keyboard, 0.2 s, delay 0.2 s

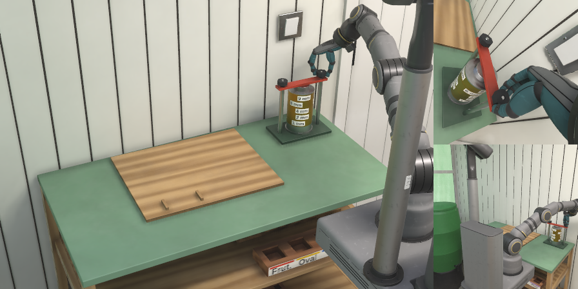R 318 901 1860, 0 100 0, -91 0 41, 25, tips 12 20 105, 18 58 106, 3 58 105. Base. Camera 1096, 0 53 85, 100 1 0

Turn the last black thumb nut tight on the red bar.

> d1 e23 x16 thumb 2 9 -3 index -1 -5 -1 middle 0 -1 0
